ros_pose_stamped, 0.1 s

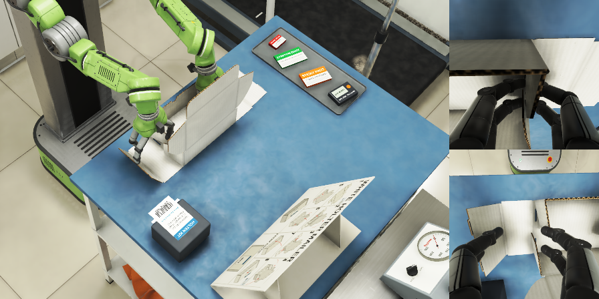R 523 -162 80, 1 7 -100, 2 100 7, 62, tips 19 -42 147, 18 36 146, -18 38 147, -18 -78 140. L 540 93 18, 31 1 -95, 4 100 3, 0, tips 19 10 141, 18 -3 141, -18 -6 140, -18 8 140. Base. Camera 1257 -806 1581, -32 43 -84, 73 67 7
right_pose: {position: {x: 0.5231, y: -0.1624, z: 0.0801}, orientation: {x: 0.009, y: 0.999, z: 0.037, w: 0.005}}
right_gripper: {position: 0.0617}
right_thumb: {thumb_x: 0.0185, thumb_y: -0.0418, thumb_z: 0.1466}
right_index: {index_x: 0.0184, index_y: 0.0359, index_z: 0.1462}
right_middle: {middle_x: -0.0184, middle_y: 0.0375, middle_z: 0.1466}
right_ring: {ring_x: -0.0184, ring_y: -0.0781, ring_z: 0.1401}
left_pose: {position: {x: 0.5398, y: 0.0928, z: 0.0180}, orientation: {x: 0.021, y: 0.988, z: 0.010, w: 0.155}}
left_gripper: {position: 0.0000}
left_thumb: {thumb_x: 0.0189, thumb_y: 0.0102, thumb_z: 0.1414}
left_index: {index_x: 0.0184, index_y: -0.0034, index_z: 0.1410}
left_middle: {middle_x: -0.0184, middle_y: -0.0061, middle_z: 0.1402}
left_ring: {ring_x: -0.0184, ring_y: 0.0079, ring_z: 0.1397}
base: {forward: 0.0000, left: 0.0000, turn_left: 0.000}

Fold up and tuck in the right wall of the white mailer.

right_pose: {position: {x: 0.5234, y: -0.1358, z: 0.0962}, orientation: {x: 0.001, y: 0.994, z: 0.109, w: 0.001}}
right_gripper: {position: 0.0744}
right_thumb: {thumb_x: 0.0185, thumb_y: -0.0478, thumb_z: 0.1466}
right_index: {index_x: 0.0184, index_y: 0.0498, index_z: 0.1462}
right_middle: {middle_x: -0.0184, middle_y: 0.0485, middle_z: 0.1466}
right_ring: {ring_x: -0.0184, ring_y: -0.0421, ring_z: 0.1461}
left_pose: {position: {x: 0.5369, y: 0.0891, z: 0.0038}, orientation: {x: 0.019, y: 0.988, z: 0.005, w: 0.153}}
left_thumb: {thumb_x: 0.0187, thumb_y: -0.0067, thumb_z: 0.1324}
left_index: {index_x: 0.0184, index_y: -0.0117, index_z: 0.1461}
left_middle: {middle_x: -0.0184, middle_y: 0.0055, middle_z: 0.1342}
left_ring: {ring_x: -0.0184, ring_y: -0.0047, ring_z: 0.1338}
base: {forward: -0.0001, left: 0.0002, turn_left: 0.000}
